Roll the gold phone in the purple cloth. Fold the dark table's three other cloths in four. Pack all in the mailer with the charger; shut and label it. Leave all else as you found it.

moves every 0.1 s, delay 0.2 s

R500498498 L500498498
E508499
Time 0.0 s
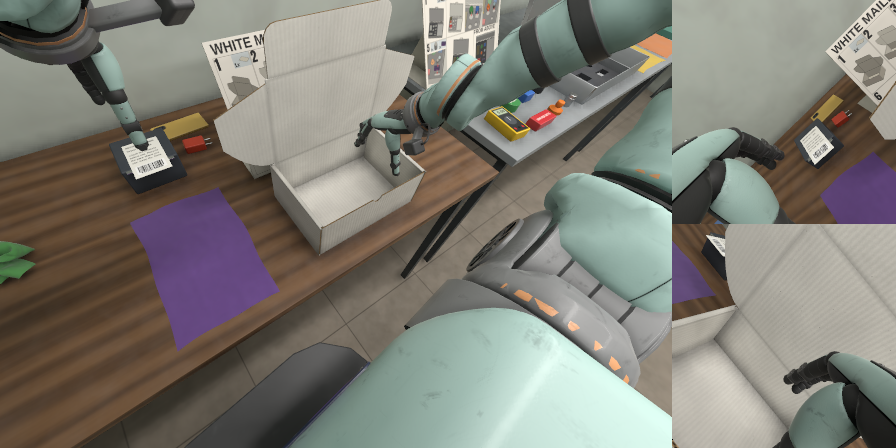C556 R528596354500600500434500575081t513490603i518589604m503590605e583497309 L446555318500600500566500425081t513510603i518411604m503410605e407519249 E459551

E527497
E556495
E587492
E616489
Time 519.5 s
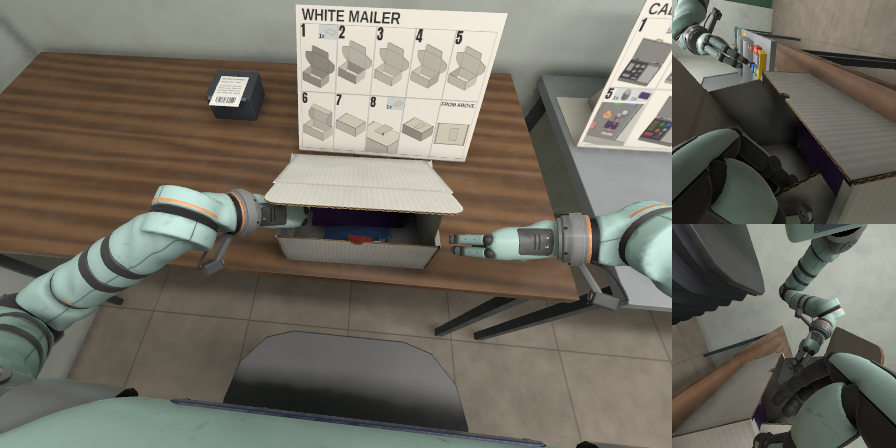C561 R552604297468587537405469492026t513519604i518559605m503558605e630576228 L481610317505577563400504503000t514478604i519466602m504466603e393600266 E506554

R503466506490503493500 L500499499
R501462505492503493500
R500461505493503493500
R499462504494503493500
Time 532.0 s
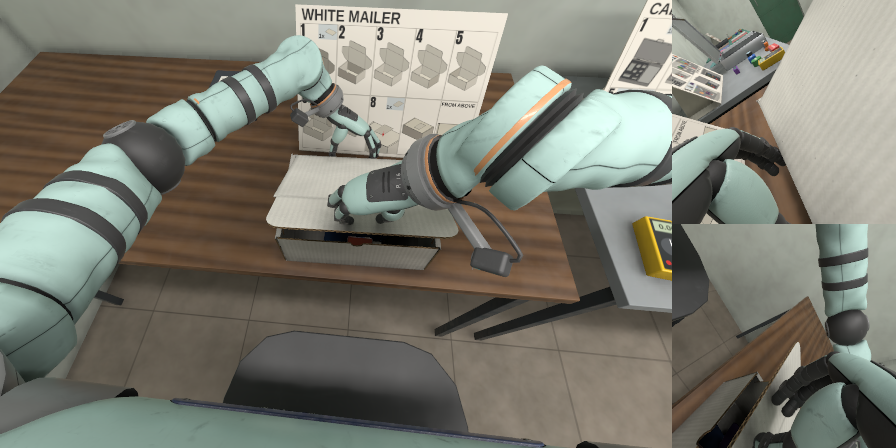C561 R509581296502597526400500508027t513519604i518559605m503558605e602553292 L507619354498597476400498501070t512502604i518419606m503420605e437571312 E506554

R500508499 Lt501499501
R499507499
R499507499 Li500500499
R500507500
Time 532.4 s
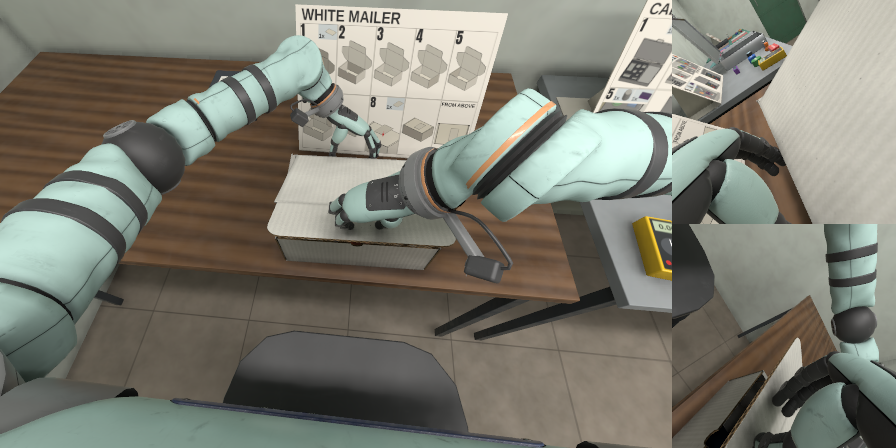C561 R508585296502597526400500508026t513519604i517559605m503558605e602556291 L507619354498597476400498501070t512502605i518419606m503420605e437571312 E506554

R500507501 Lt500494501i500504501m500502500
R500507501i501500501 Lt501487501i500508502m500504500
R500507502 Lt501486501i500509502m500505500
R500506502 Lt501490500i500506501m500503500
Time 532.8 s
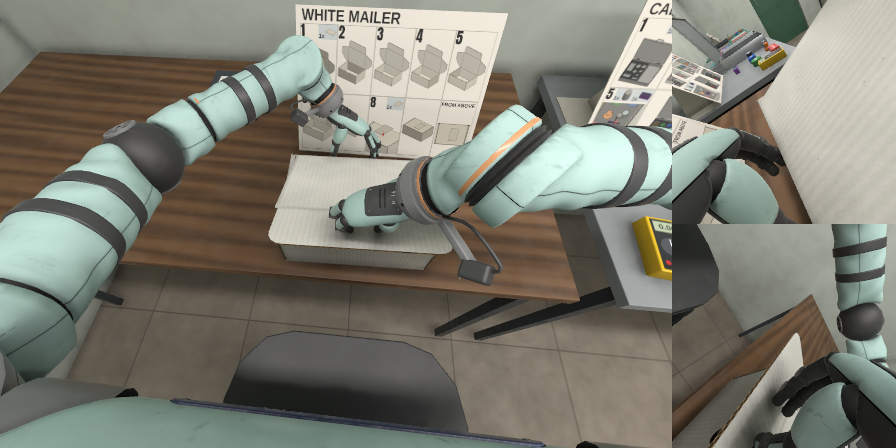C561 R509589297502597526400500508026t513519604i517559605m503558605e602559291 L507619354498597476400498501063t512498606i517422606m503421605e437571312 E506554

R500504501 Lt500497500i500502500m500501500
R500502500 Lt500503499i500498499m500498500
Ri500500499 Lt500507499i500497499
Lt500507499i500496499m500497500
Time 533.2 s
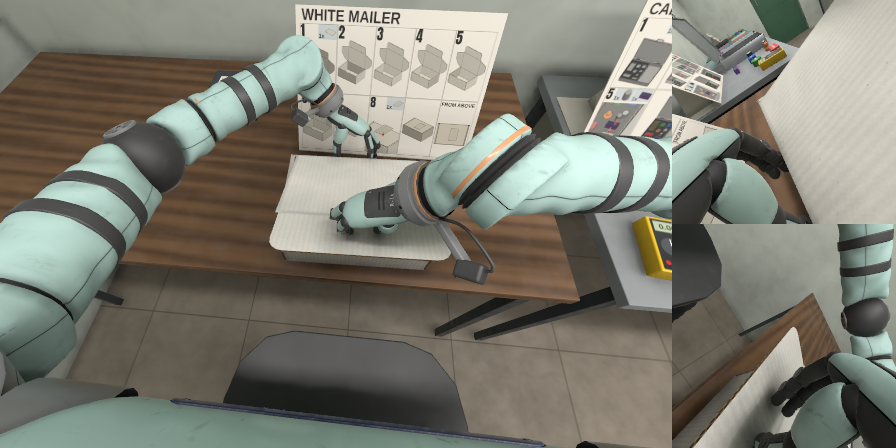C561 R509591298502597526400500508026t513519604i518559606m503558605e603561290 L507619354498597476400498501051t513489606i517427607m503424605e437571312 E506554

Lt500507500i500496500
Lm500498500
Lt501504500i501497500
hold
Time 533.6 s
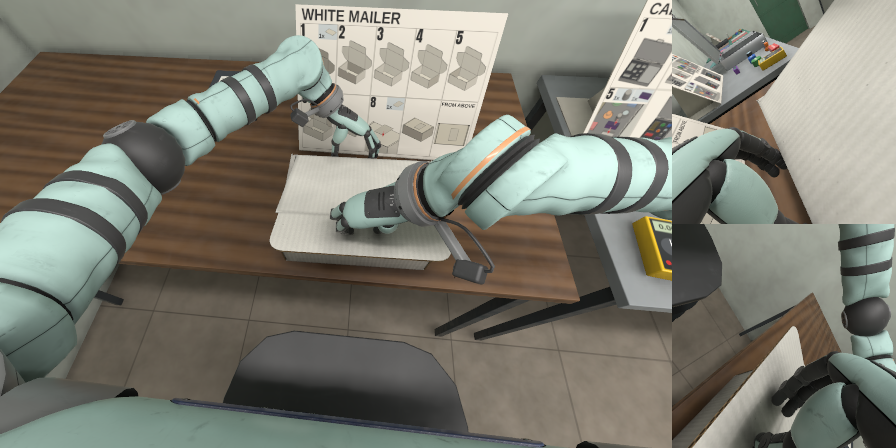C561 R509591298502597526400500508026t513519604i518559605m503558605e603562290 L507619354498597476400498501065t512499605i518421606m503420605e437571312 E506554

R499499499 Lt501500500i501500500
Lt500498500i500502500m500501500
hold
Li500501500
Ri499500500 Lt500501500i500499500
Lm500499500
R499499498 Lt500503500i500498500
R499499497499499500500
R500501495498499500500i500500501
R501503492497500500500 Lt501498500i500502500m500501500
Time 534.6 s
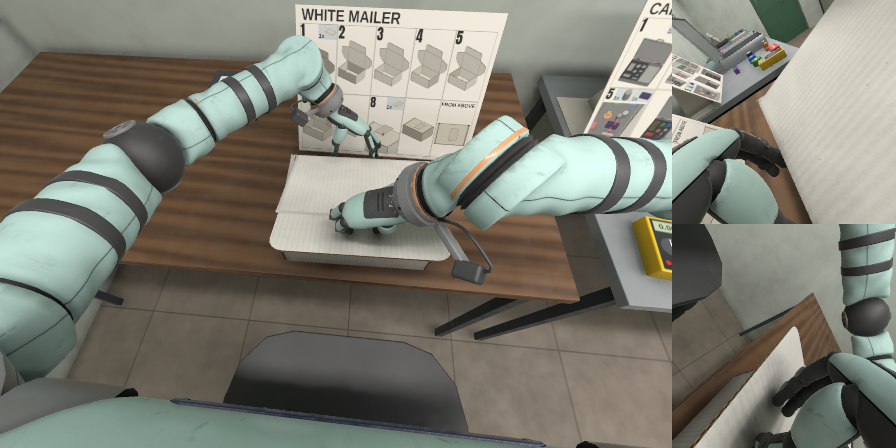C561 R509591298502597525400500508026t513519604i517558605m503558605e602562290 L507619354498597476400498501066t512499605i517421606m503420605e437571312 E506554

R501504490495500500500i501500501 Lt501493500i500505500m500502500
R500505490495500500500i501500500 Lt501488500i500507500m500504500
R500506491495500500500 Lt501493500i500504500m500502500
R501506491495500500500 Lt500499500i501500500
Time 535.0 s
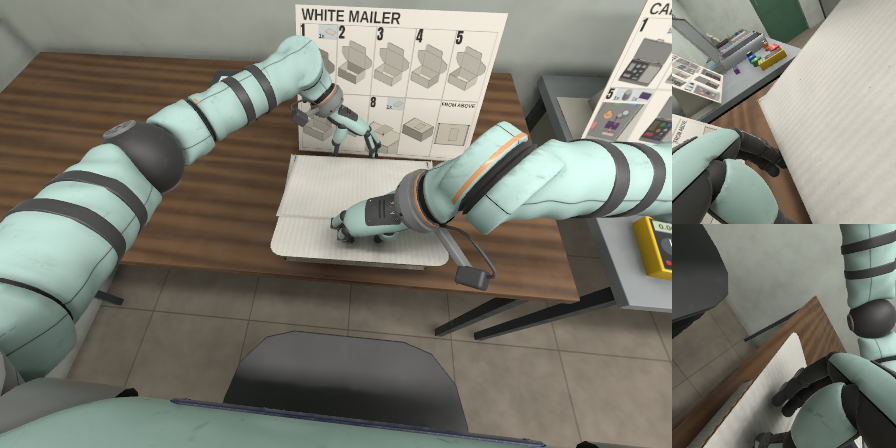C561 R509594294502598519400500508026t513519604i517558606m503558605e603563289 L507619354498597476400498501058t513494605i517425606m503422605e437571312 E506554

R501507492495500501500e502511495 Lt500504500i500497500m500498500
R501508493494500501500e502512494 Lt500506500i500496500
R501508493494500500500 Lt500506500m500498500
R501508493495500500500 Lt500505500i500497500m500498500
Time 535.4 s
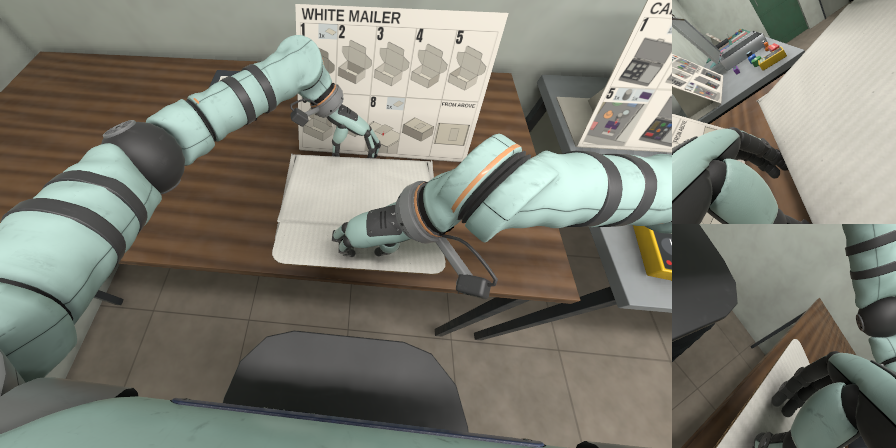C561 R509597291501599511400500508026t513519604i518559606m503558605e604566287 L507619354498597476400498501058t512494605i517424606m503422605e437571312 E506554

R501509493495500500500i501500499
R501509494495500500500 Lt500503500
R501509494495500500500
R501509494495500501500 Lt501497500i500502500m500501500
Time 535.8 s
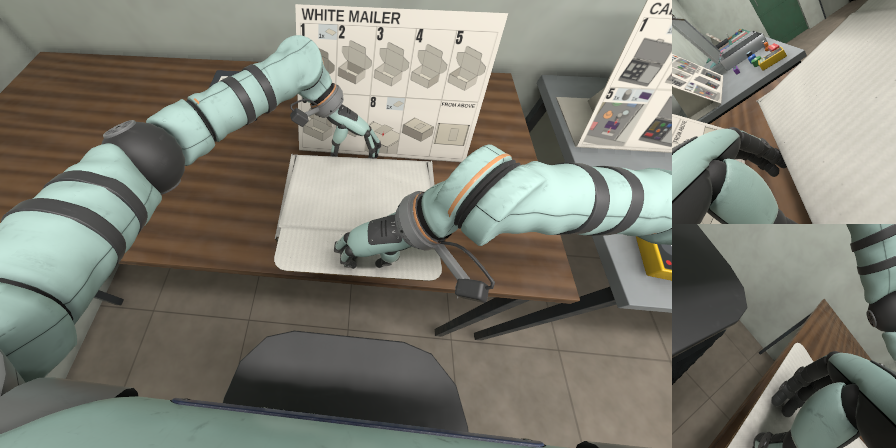C561 R510602288501600503400500508026t513519604i518558605m503558605e605569285 L507619354498597476400498501065t512499605i517421606m503420605e437571312 E506554

R501509493494500501500 Lt501491500i500505500m500503500
R501508493494499500500 Lt501487500i500508500m500504500
R501508493494500500500i499500500 Lt501492500i500505500
R501509494494500500500 Lt501500500i501500500m501500500
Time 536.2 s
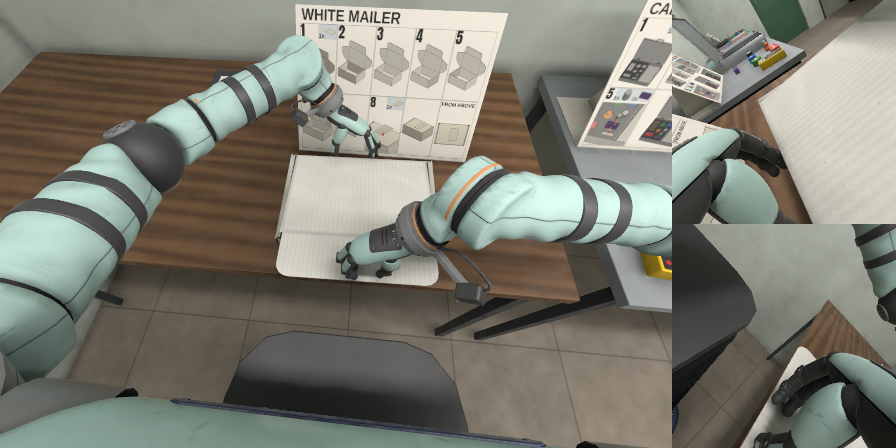C561 R511606285500600494400500507026t513520604i519558605m503558605e606572283 L507619354498597476400498501056t513493605i517426606m503423605e437571312 E506554

R501510496496500500500t500501500 Lt500505500i500496500m500498500
R501510497498500500500i500500501m500501501 Lt500507500i500495500
R500510498 Lt500507500i500496500m500498500
R500510499 Li500497500m500498500
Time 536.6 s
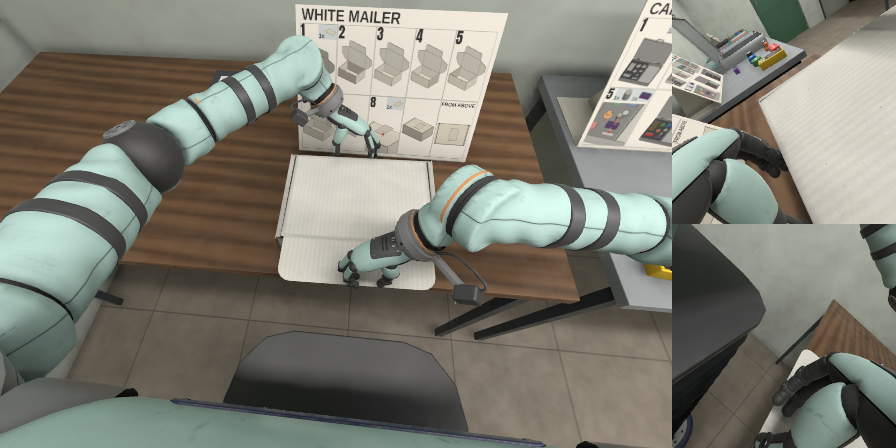C561 R511611284500599488400500507026t513520604i518559605m503558605e607575281 L507619354498597476400498501057t513493605i517425606m504422605e437571312 E506554

R500510500502500500500 Lt500504500
R499510501503500500500 Li500498500
R500508501t500499500
R500506501502500499500 Lt501497500i500502500m500501500
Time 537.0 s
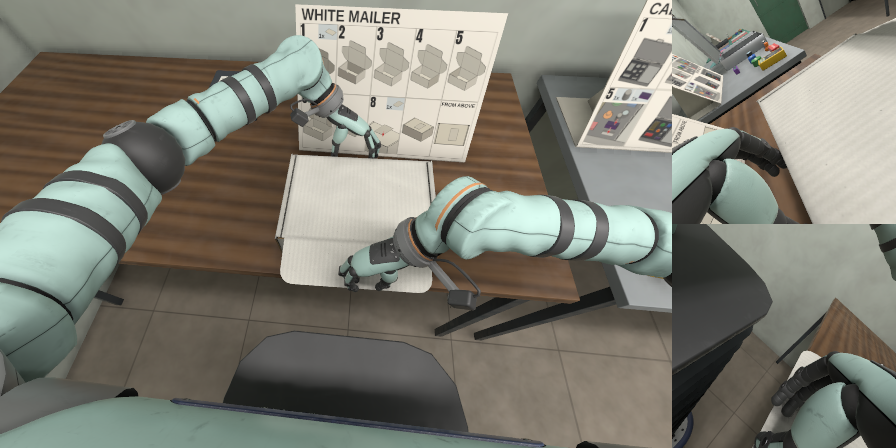C561 R511615284499599490400500507025t513521604i518559606m503558605e607579279 L507619354498597476400498501064t512498605i517422606m504421605e437571312 E506554

Lt501492500i500505500m500503500
Rm500502502 Lt501488500i500508500m500504500
Rm500503502 Lt501493500i500504500m500502500
Lt501500500i501500500
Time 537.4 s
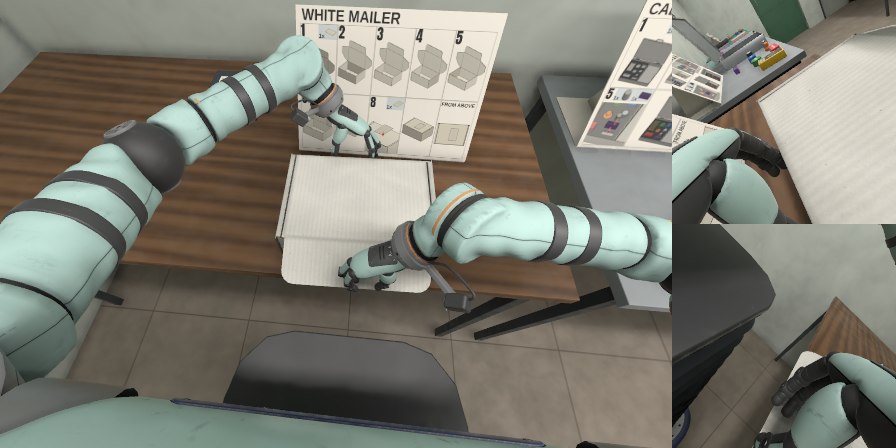C561 R511617285500600491400500507026t513520604i518559606m504557605e606580279 L507619354498597476400498501056t512493606i517426606m504423605e438571312 E506554

Lt500505500i501497500m500498500
R500501500m500504502 Lt500508500i501495500m500497500
R500502500 Lt500507500
R501504501501501500500 Lt500506500i500496500
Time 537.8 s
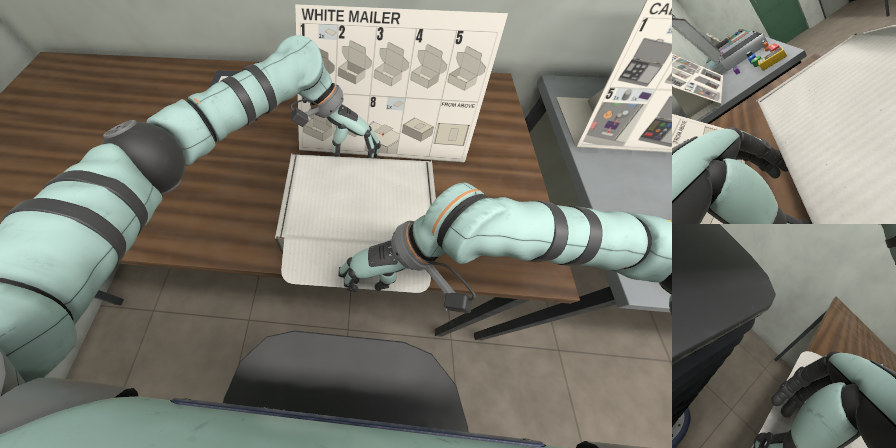C561 R511617285500600491400500507026t513520604i518559606m504557605e606580279 L507619354498597476400498501057t512493606i517425606m504422605e437571312 E506554

R501506502502501500500 Lt501504499i500497499m500499500
R501508503503500499500m499504501 Lt501501500i500499500
R501508504504500499500 Lt501496500i500502500m500501500
R500507505504501499500
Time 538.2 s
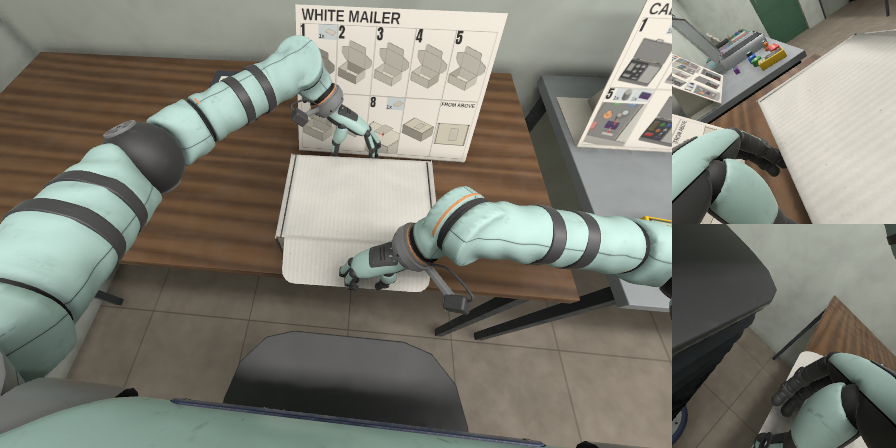C561 R512619286499600494400500508026t513520604i518559606m504558605e607581278 L507619354498597476400498501065t512498605i517422606m504421605e437571312 E506554

R500507507504501499500 Lt501498500i500501500
R501506508504500499500 Lt501501500
R501504508504500500500e499506496 Lt501502500i501499500m500499500
R500502509504500500500 Lt501503500
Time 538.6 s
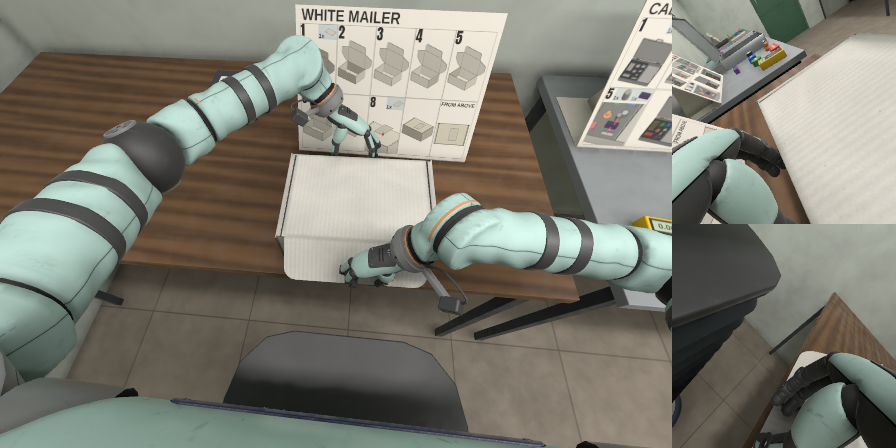C561 R512622288500600499400500508027t513520604i518559606m504559605e607583276 L507619354498597476400498501062t512496605i517423606m504422605e438571312 E506554

R500500509505501499500 Li501498500
R500499508505501499500 Lt501503500m500499500
R500499506m498502501
R501499504 Lt502501500
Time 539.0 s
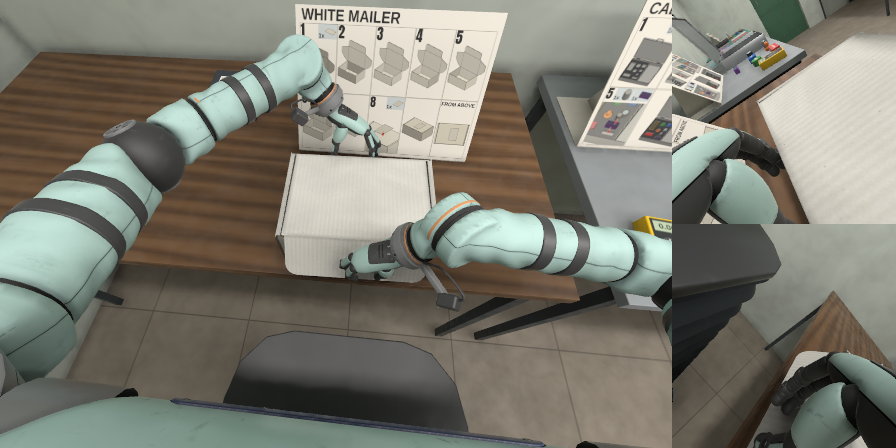C561 R512623291500600505400500508027t513520604i518559606m504560605e606584276 L507618354498597476400498501064t511498605i516422606m504421605e438571312 E506554

R501499503m498501501 Lt502497500i501502500m500501500
Lt502492500i501505500m500503500
L500499498500501500500
Rm498500501 Lt502496500i502503500m500501500
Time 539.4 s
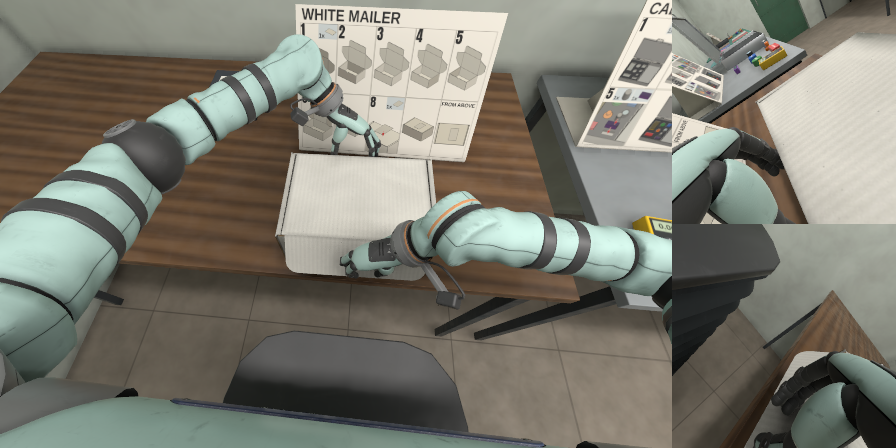C561 R512622292500600506400500508027t513520604i518559606m504560606e606584276 L507618354498597476400498501062t511497605i516423606m504421605e438571312 E506554

Lt502501500i502500500
Rm498500500 Lt502504500i502499500m500498500
R500499503502501499500m498499500 Lt502505500i502498500
R501499504 Lt502505500i502498500
R501499505502501499500 Lt502505500i502498500m500499500
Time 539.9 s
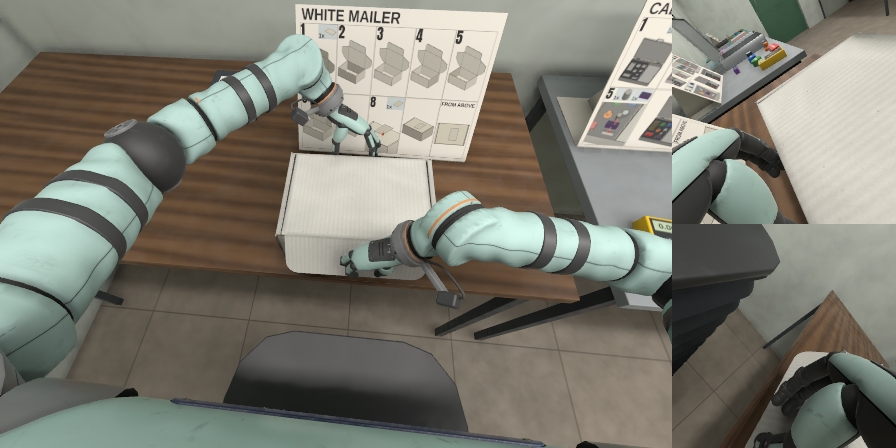C561 R512622292500600507400500508027t513520604i518559606m503559606e606584276 L507619354498597476400498502060t511495605i516423606m504421606e438571312 E506554

R501499506503501499500 Li502498500
R501499507m499500500 Lm500499500
R501498507503501499500m499500500 Lt502503500
R501497507504501499500 Li503498500
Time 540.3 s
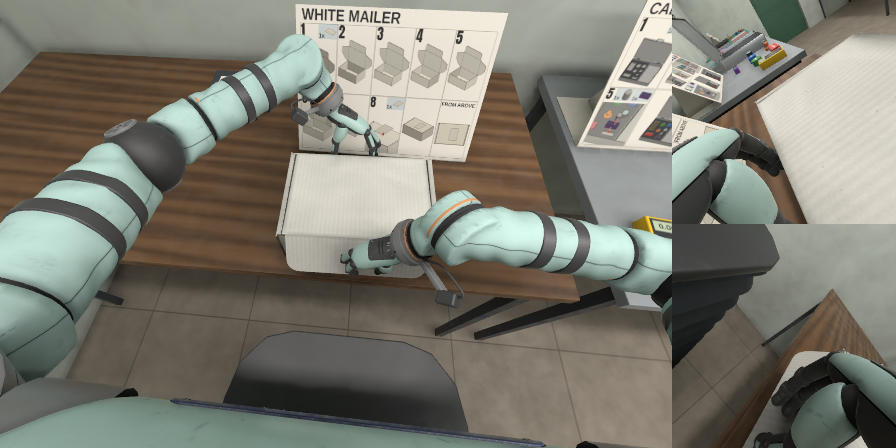C561 R512622293501600509400500508026t513520604i518559606m503558606e606584276 L507618354498597477400498501064t510498605i515422605m504421606e438571312 E506554

R501497506
R501496506503501500500 Lt503501500i503499500
R501495506503501500500m498502501 L500499496t503499500i503500500m500501500
R501495505503501499500 Lt503498500i503501501
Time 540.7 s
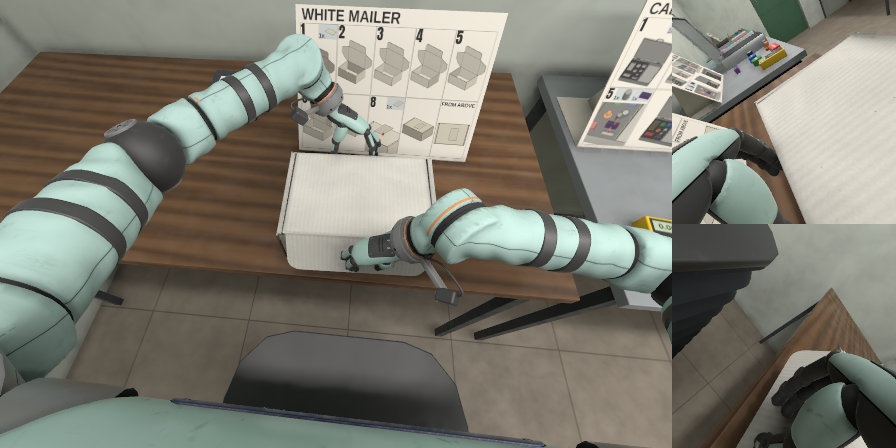C561 R512621295501599512400500508026t513520604i518559606m504557605e606584276 L507618354498597477400498501065t509498605i514422605m504420605e438571312 E506554

R501495505503501499500m498503501
R500494504 Lt504500500i503500500
R500494504502501500500m498503501 Lt504502500
R500494503 Li504499500
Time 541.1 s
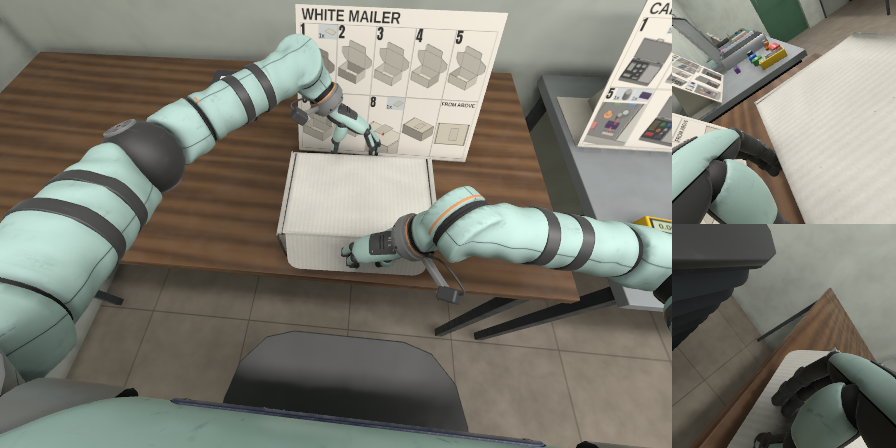C561 R513620296501599514400500508026t513520604i518559606m504557605e606582277 L507618354498597477400498501063t509497605i514422606m503421605e438571312 E506554

R501495503m498503501 Lt503502500m500499500
R500496502502500499500m498503501 Lt503502500
R500497502 Lt503503500
R500498502501501500500 Li503498500
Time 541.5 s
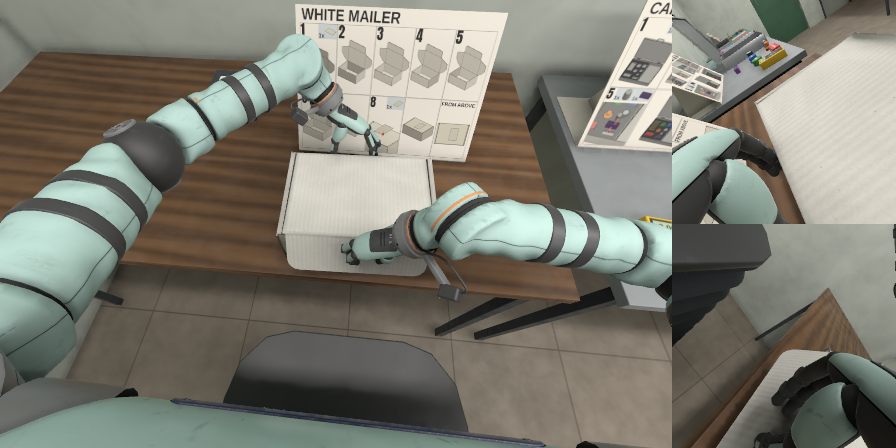C561 R513618296502599516400500508026t513520604i518559606m503558605e606581277 L507618354498597477400498501064t509498605i514422606m503420606e438571312 E506554

hold
Rm499503501
hold
R501499501
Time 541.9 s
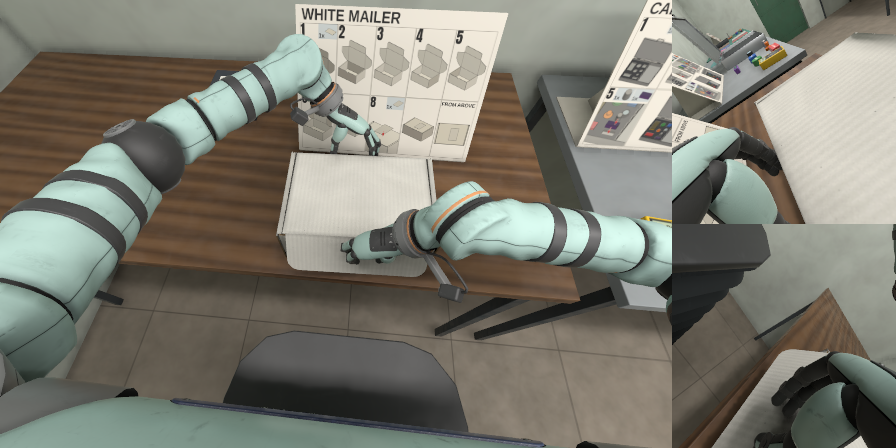C561 R512617296501599516400500508026t513520604i518559606m503559605e606581277 L507618354498597477400498501065t509499605i514422606m503420605e438571312 E506554

R501498500m499503502
R500497498499501500500
R500495495
R500493494498500499500m500502501
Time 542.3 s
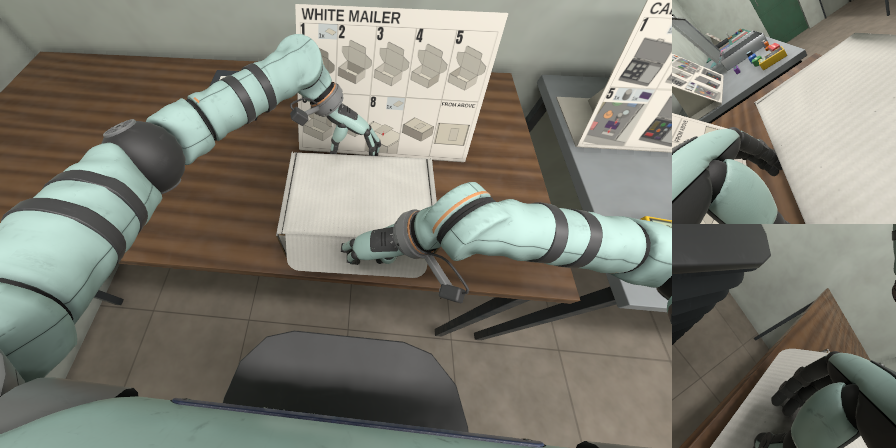C561 R513617296501599515400500508027t513520604i518559606m503559606e607581277 L507618354498597476400498501066t509499605i514422606m503420605e438571312 E506554

R500491495498500500500
R499490495498500500500m500501500
R499489495497500500500m500500499 Lt502501500
R499488496m500499500 Li501500500
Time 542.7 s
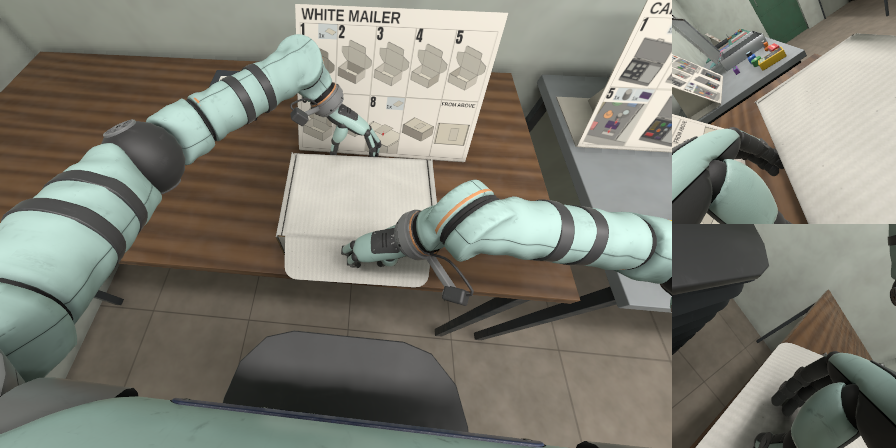C561 R513614293501599512400500508027t513520604i518559606m503561606e607579279 L507619354498597476400498502067t511500605i516421606m503420605e437571312 E506554

R499488496498500500500m500499500 Lt501499500
R499488496497500500500m500499500
R499488496m500499499
R499488496498500500500 Lt501501500
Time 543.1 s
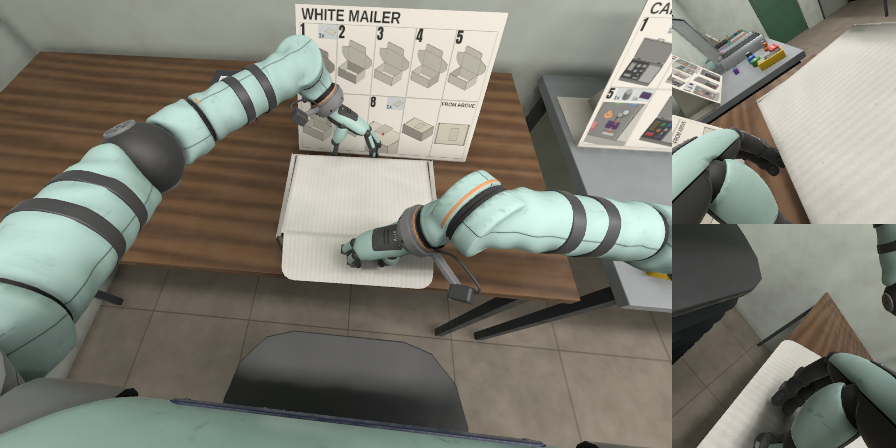C561 R512610292501600509400500508027t513520604i518559606m503560606e607575281 L507619354498597476400498502066t512500605i517421606m503420605e437571312 E506554

R499488497
R500489497498500500500
R500489497 Li501499500
R499488497498500500500 Lt501501500
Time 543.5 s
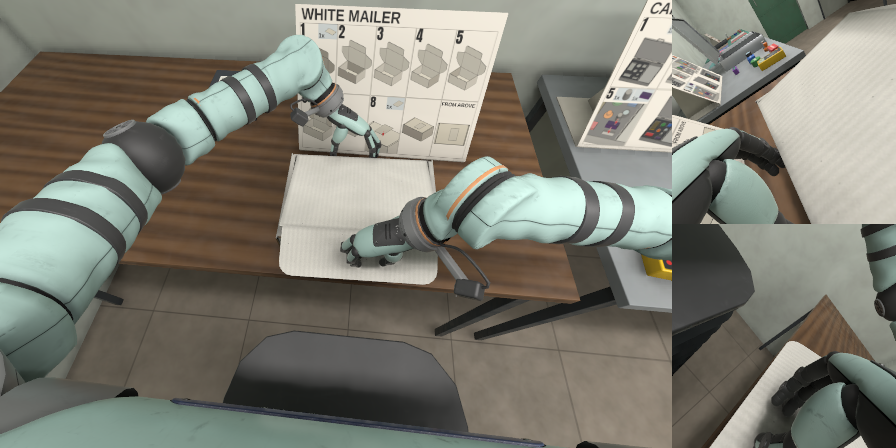C561 R512605291501600506400501508026t513520604i518559606m503559605e607571283 L507619354498597476400498502067t512500605i517421606m503420605e437571312 E506554

R499488497e499496502
R499489497499500501500e500496501
R499489497e500493502 Lt501500500
R500488498498500500500e500492504 Lt501499500i501501500
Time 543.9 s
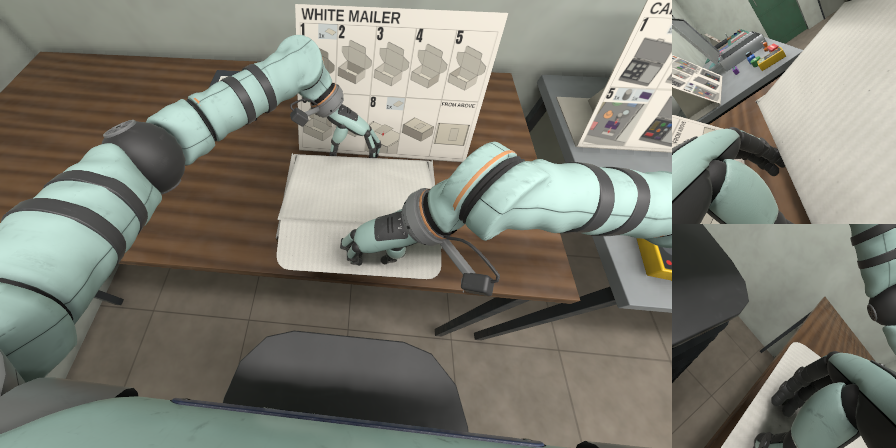C561 R512600290500600504400500508026t513520604i518559606m503559605e607568284 L507619354498597476400498502068t512500605i517421606m503420605e438571312 E506554

R500488498e500492503 Lt501498500m500501500
R499489498499500500500e500493503
R499488498499500500500e500492503 Lt501500500
R500491498
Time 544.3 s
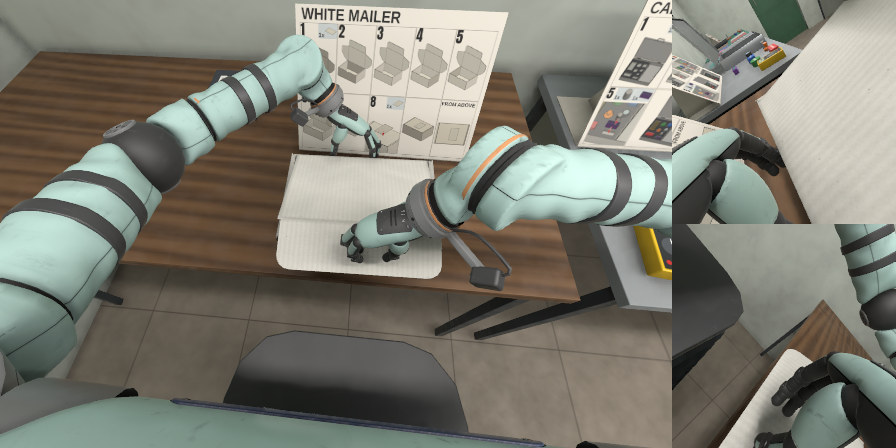C561 R512596289500600502400500508026t513520604i518559606m503559605e607564286 L507619354498597476400498502066t512499605i517421606m503420605e437571312 E506554

R500493499 Li500499500m500499500
Lt500501500
R499498499
Lt500501500
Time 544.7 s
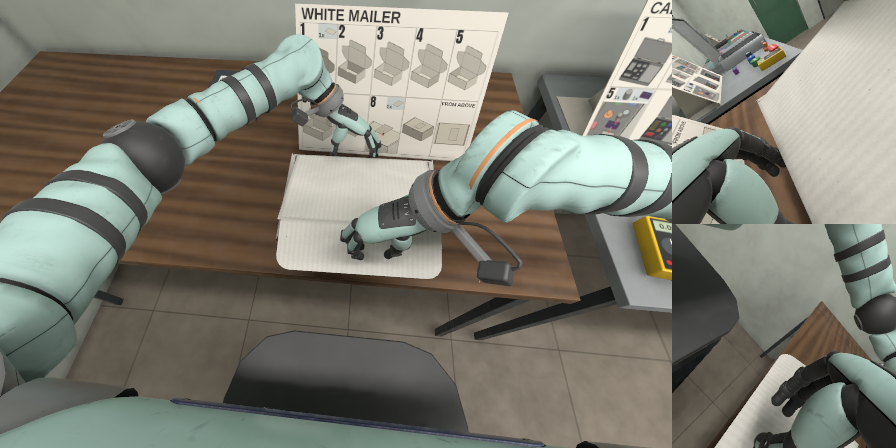C561 R512593289500600501400500508026t513520604i518559606m503559605e607562286 L507619354498597476400498502066t512499605i517421606m503420606e437571312 E506554

hold
Lt501501500
R499498498500500501500t500495500i500506500m500506500
R498498496500499503500t500493500i500507500m500507500
R497500493502498506500
R495501491503497510500
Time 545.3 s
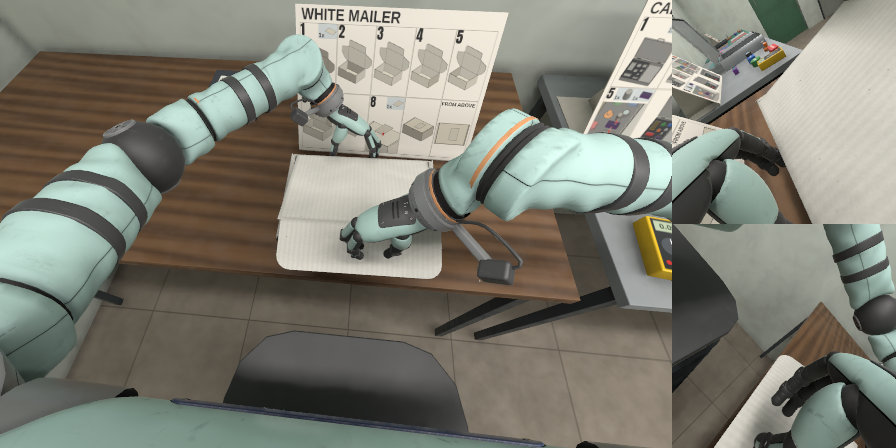C561 R512592289499600501400499508031t513518604i518561606m503561605e607563286 L507619354498597476400498502068t512500605i517421606m503420605e437571312 E506554

R494502489503496513500
R493503488504496514500e505539476
R490504487504495514500e483578463
R490505489504496513500e449613441
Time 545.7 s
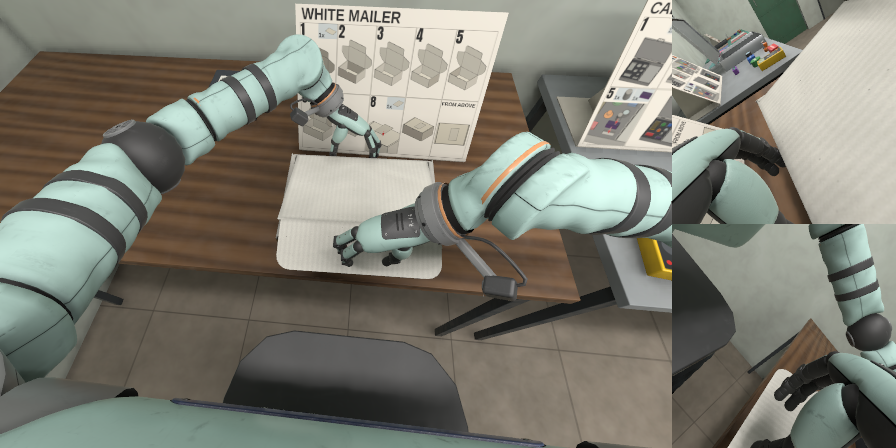C561 R509594285483598504402483502040t513513604i518566606m503566605e610575278 L507619354498597476400498502068t512500605i517421606m503420605e437571312 E506554

R492507492505499512500e424608424
R492510493505501511500e423575423
R492512494505501509500e446540440
R494512497505500506500e471518459
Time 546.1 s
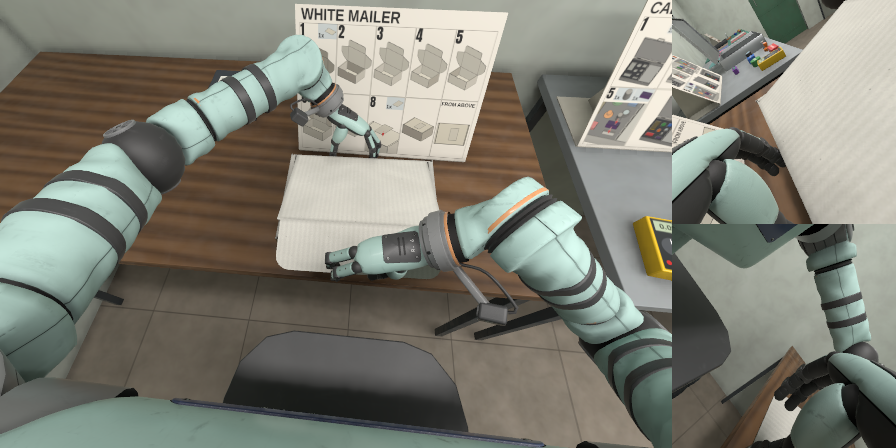C561 R505597282463592509407463496040t513513604i518566606m503566605e583617249 L507619354498597476400498502068t512501605i517421606m503420605e437571312 E506554

R497510499504500504500e486508474
R499507500e493504484
R499504499501500501500e496502492
R499501499
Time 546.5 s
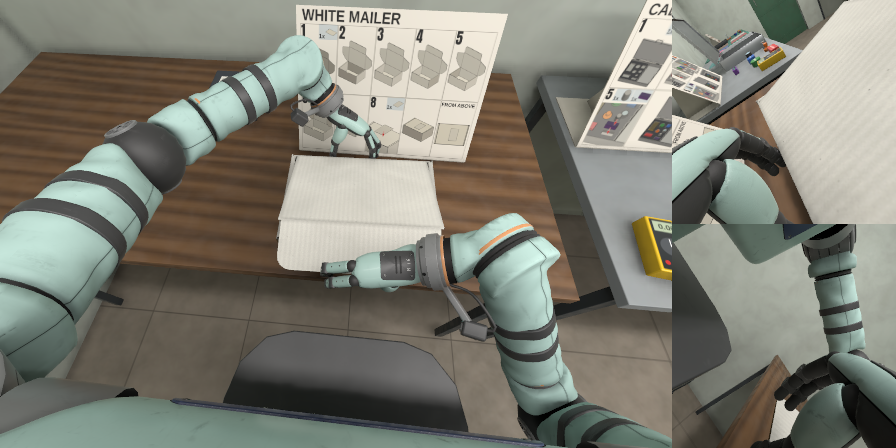C561 R503602281455588515411455495040t513513604i518566606m503566605e574622235 L507619354498597476400498502068t513501605i517420606m503420605e438571312 E506554

hold
hold
hold
R500498500501500500500
hold
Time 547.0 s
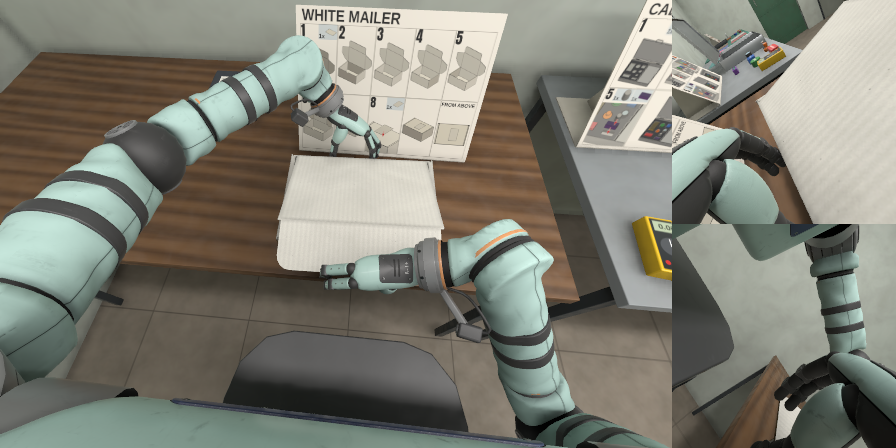C561 R503603281454588515411455494040t513513604i518566606m503566605e574622234 L507619354498597476400498502068t513501605i517420606m503420605e438571312 E506554

R500499502501500500500
R501500504502500500500
R501499504502500500500
R500499504502500500500
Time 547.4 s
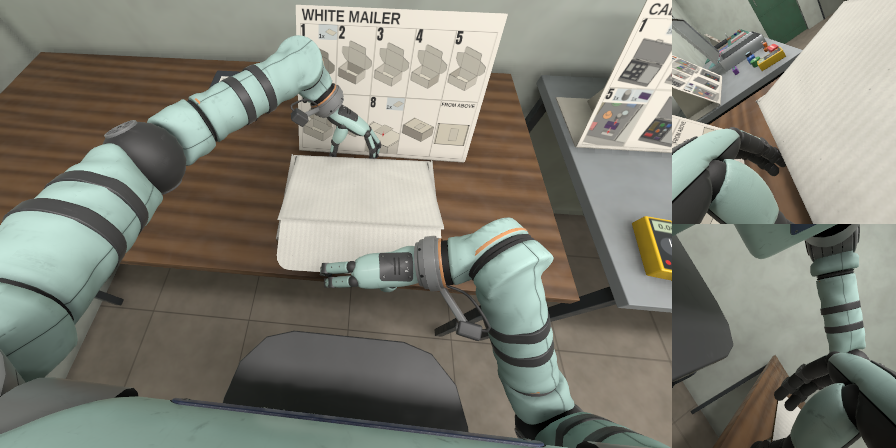C561 R503603283454587517411455493040t513513604i518566606m503566605e574622235 L507619354498597476400498502068t513501605i517420606m503420605e438571312 E506554

R500499505
R500499505501500499500
R500500505t498500500
R500500505501500500500t497500500
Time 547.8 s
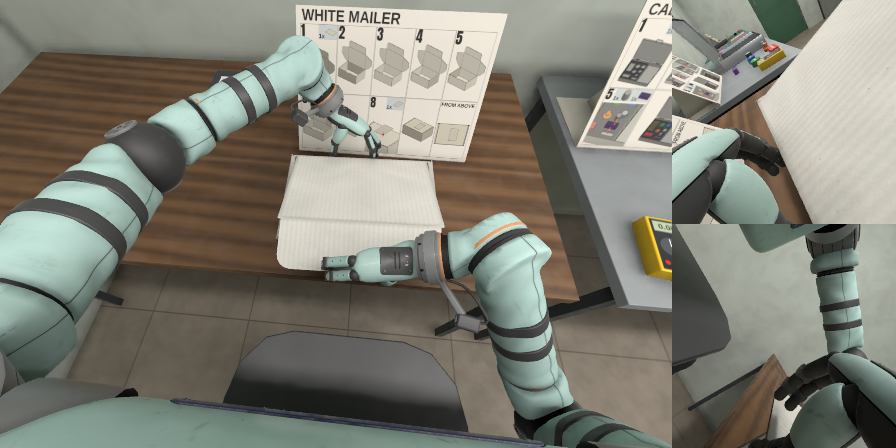C561 R503603285455587519411455492040t515513604i518566606m503566605e574622237 L507619354498597476400498502068t513501605i517420606m503420605e438571312 E506554

R500499505
R500500505501501500500t496499500
R500500506t495499500
R500500506 Lt501500500
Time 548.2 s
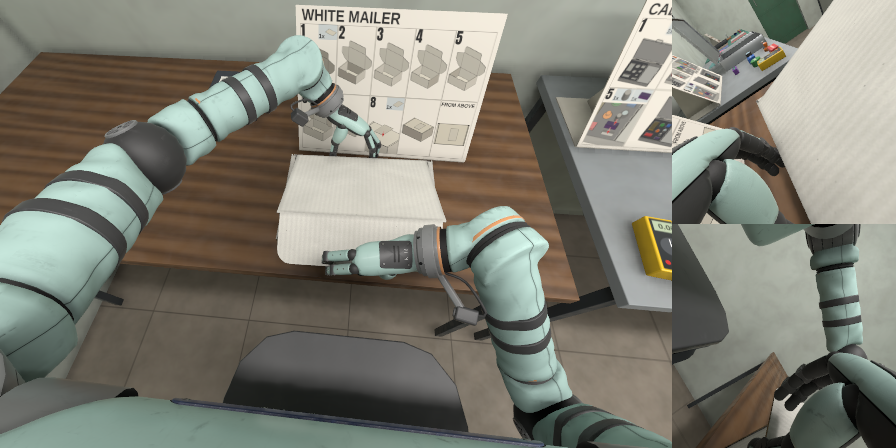C561 R503603288455587520411455493040t515514604i518566606m503566605e574622237 L507619354498597476400498502068t512501605i517420606m503420605e438571312 E506554

R501500506501500500500t494499500e504499506
R501500505e507498506
R500500505501500500500t493499500e508497507
R500500506
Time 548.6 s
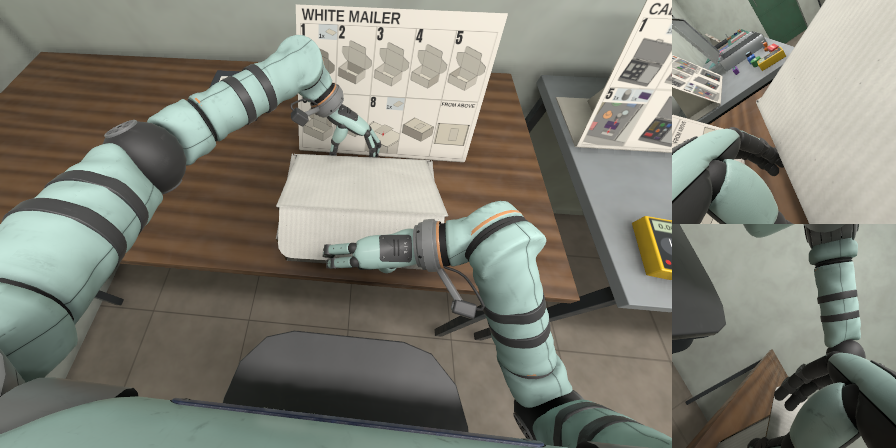C561 R503604290455587521411455493040t515514605i518566606m503566605e575621239 L507619354498597476400498502068t512501605i517420606m503420605e438571312 E506554

R500500506
R500501505501499500500t493499499
R501501505
R501500506501500500500t493499499
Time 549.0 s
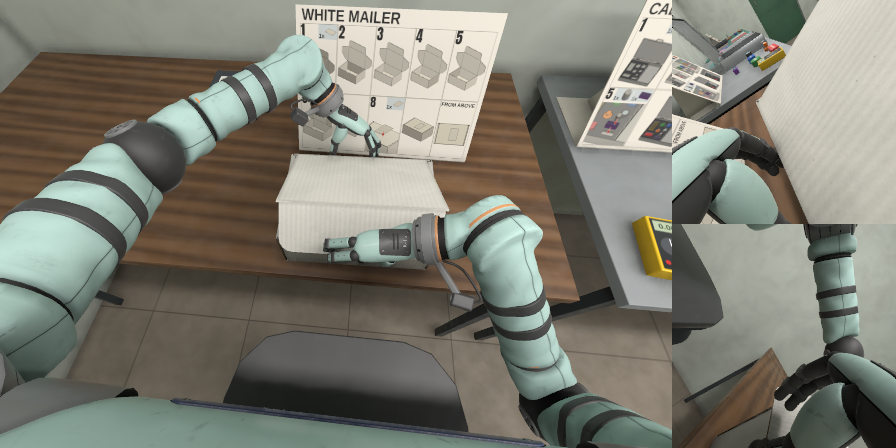C561 R504604293455587521411455492040t513513605i518566606m503566605e577621241 L507619354498597476400498502068t511501605i516420606m503420605e438571312 E506554

R500500506
R500501505
R500501505t495498500
R500500506t496498500
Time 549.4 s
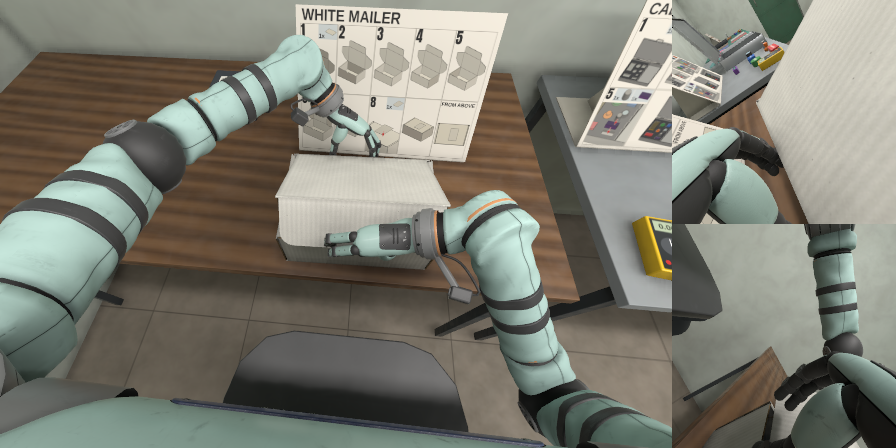C561 R504605295455586522411455492039t511514604i518566606m503566605e577621242 L507619354498597476400498502068t511501605i516420606m503420605e438571312 E506554

R500500505
R501500505
R501500503t497499500
R500500502
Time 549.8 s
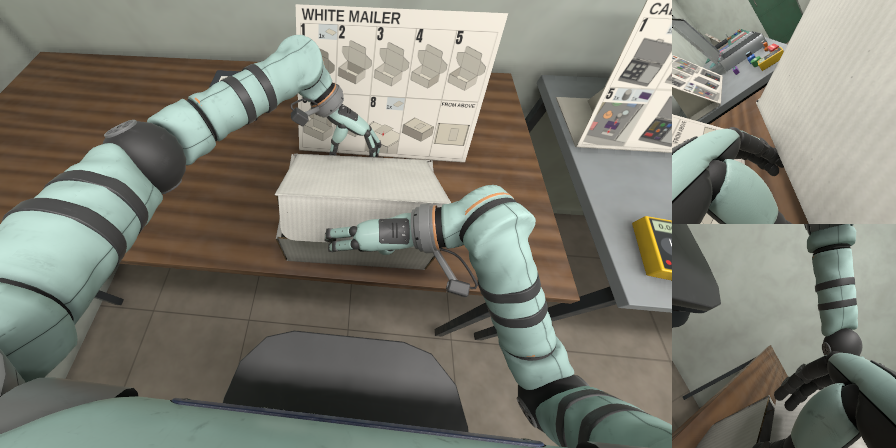C561 R504605297455586522411455492040t511513604i518566606m503566605e577620244 L507619354498597476400498502068t511501605i516420606m503420605e438571312 E506554

hold
Rt498498500
hold
hold
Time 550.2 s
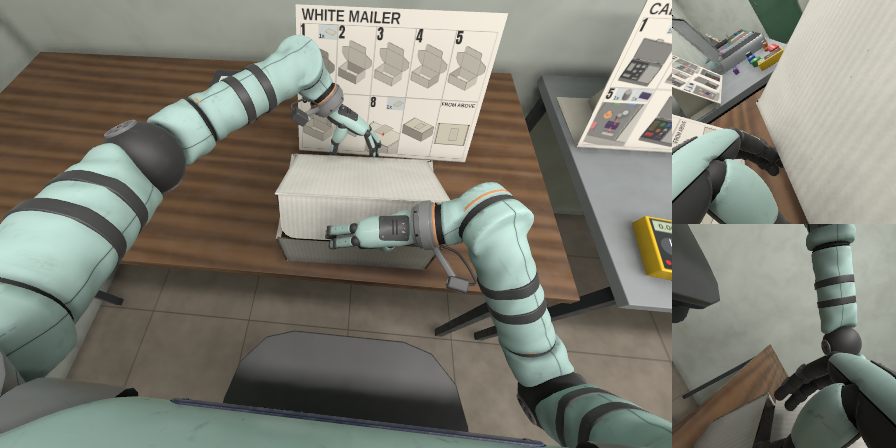C561 R504606298455586522411455492040t512513605i518566606m503566605e577620244 L507619354498597476400498502068t511501605i516420606m503420605e438571312 E506554

hold
R500499500t498498499
R500500502500500500500
R500501503500501500500
R500501504499502501500t498498500
R500501504499502501500
R500501504499503501500
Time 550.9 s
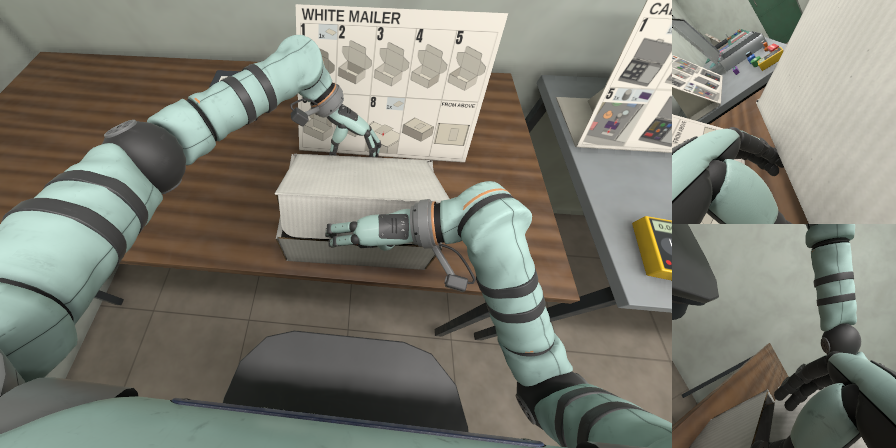C561 R504606300455586522411455494040t512513604i518566606m503566605e576620244 L507619354498597476400498502068t511501605i516420606m503420605e438571312 E506554

R500501503498504501500e492503496
R500500502498505501500
R499500502499506501500e499501495
R499500501499506502500
